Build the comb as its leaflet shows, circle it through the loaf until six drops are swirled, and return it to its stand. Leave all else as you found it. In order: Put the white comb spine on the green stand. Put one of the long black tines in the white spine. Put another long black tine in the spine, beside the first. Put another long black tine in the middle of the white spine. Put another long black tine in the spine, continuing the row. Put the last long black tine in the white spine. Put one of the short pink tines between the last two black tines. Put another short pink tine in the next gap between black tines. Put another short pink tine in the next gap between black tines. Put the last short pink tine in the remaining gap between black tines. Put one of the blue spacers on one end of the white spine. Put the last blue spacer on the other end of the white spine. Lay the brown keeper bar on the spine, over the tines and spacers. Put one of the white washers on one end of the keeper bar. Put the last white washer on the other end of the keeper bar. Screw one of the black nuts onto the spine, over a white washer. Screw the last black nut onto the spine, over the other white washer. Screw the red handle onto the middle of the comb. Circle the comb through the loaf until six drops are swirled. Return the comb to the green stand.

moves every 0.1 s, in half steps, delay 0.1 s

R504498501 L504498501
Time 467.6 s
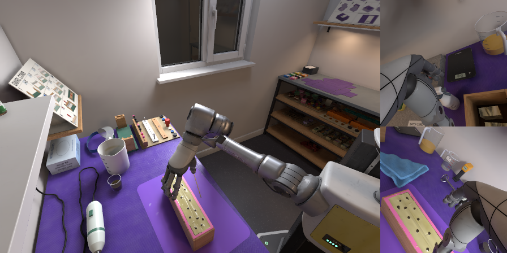C535 R491628346500600500437500423104t509490633i525612635m507613635r489613631e525639425 L540607201500600500563500577104t509510633i525388635m506387635r489387631e637592201

R504496501 L504496501
R502490499e500492500 L502490501e496494501
R502482499e500484500 L502484499e496486501
R504476501e500476500 L504476499e496478501
R504470501e500470500 L504470501e496474501
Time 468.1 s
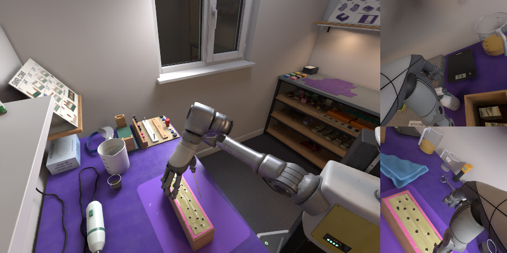C535 R491625346500600500437500423104t509490633i525612635m507613635r489613631e525636425 L540605201500600500563500577104t509510633i525388635m506387635r489387631e637589201

R502462501e500462500 L504462501e496466501
R502454501e499458498 L502456501e496460501
R504448499e498452499 L502450501e495456504
R504444499e497448497 L504444501e495454505
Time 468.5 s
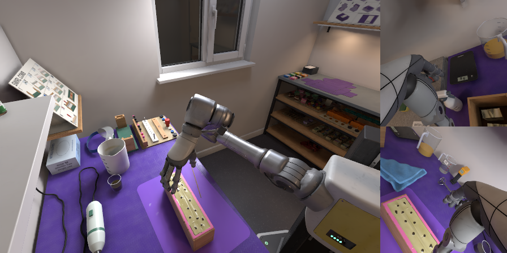C535 R491616346500600500437500422104t509490633i525612635m507613635r489613631e524626425 L540596201500600500563500577104t509510633i525388635m506387635r489387631e636580201

R504452501e498454499 L504452501e495458504
R504454501e499458498 L504456501e496458501
R502456501e500458500 L502458501e496458501
R502456499e500456500 L504456499e496458501
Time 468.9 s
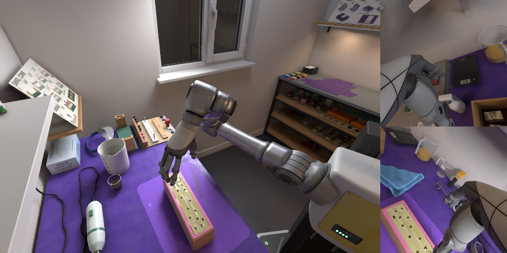C535 R491606346500600500437500422104t509490633i525612635m507613635r489613631e524617425 L540585201500600500563500578104t509510633i525388635m506387635r489387631e636570201

R502458501e500458500 L504456501e496460501
R504456501e500458500 L504454501e496460501
R504454501e500456500 L502454501e496458501
R504452499e500454500 L504454501e496456501
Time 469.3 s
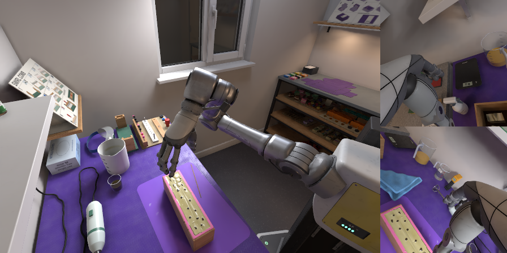C535 R491597346500600500437500423104t509490633i525612635m507613635r489613631e524607425 L540576201500600500563500577104t509510633i525388635m506387635r489387631e636561201

R504452499e500452500 L504454501e496456501
R504452501e500454500 L504452499e497456503
R502454501e500456500 L504456499e497458503
R502458501e500460500 L504458501e496462501
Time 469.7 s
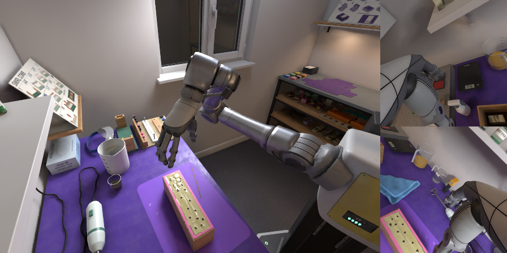C535 R491587346500600500437500422104t509490633i525612635m507613635r489613631e524598425 L540566201500600500563500577104t509510633i525388635m506387635r489387631e636551201

R504460501e500460500 L502460501e496462501
R504460501e500460500 L502460501e496462501
R504456501e499458498 L504456501e496462501
R504456499e500456500 L504456501e496460501
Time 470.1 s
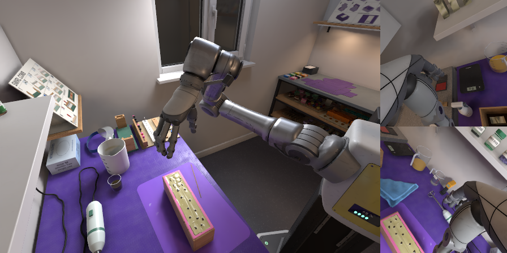C535 R491578346500600500437500423104t509490633i525612635m507613635r489613631e524589425 L540558201500600500563500577104t509510633i525388635m506387635r489387631e636542201

R504454499e500456500 L504456501e496458501
R504454501e500456500 L504456501e496458501
R504454501e500456500 L504454501e496458501
R504456501e500456500 L504454501e496458501
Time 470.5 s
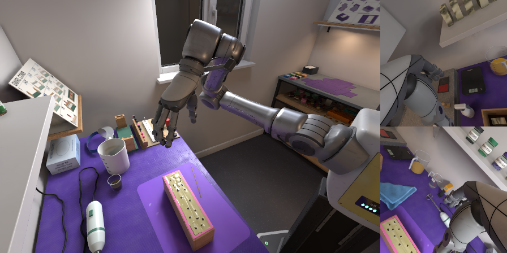C535 R491569346500600500437500423104t509490633i525612635m507613635r489613631e524579425 L540548201500600500563500577104t509510633i525388635m506387635r489387631e636533201

R502452501e500454500 L504454501e496458501
R502452501e499454498 L504454501e495458504
R504458499e500458500 L504458499e496462501
R504458499e500458500 L504456499e496460501
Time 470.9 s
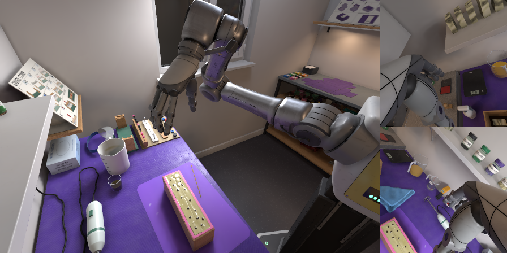C535 R491559346500600500437500422104t509490633i525612635m507613635r489613631e524570425 L540538201500600500563500578104t509510633i525388635m506387635r489387631e636523201

R504454501e500456500 L504454501e496456501
R504452501e500454500 L504454501e497456503
R504456501e500456500 L504456501e496460501
R504458501e500458500 L504458501e496462501
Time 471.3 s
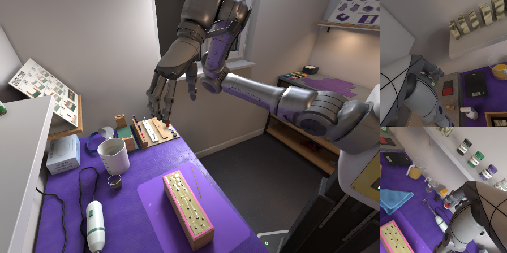C535 R491550346500600500437500423104t509490633i525612635m507613635r489613631e524560425 L540529201500600500563500577104t509510633i525388635m506387635r489387631e636514201

R504460501e500462500 L504462501e496462499
R504466501e502464501 L504468501e497466497
R504474501e502472501 L504474501e498474499
R504482501e500482500 L504482501e496484501
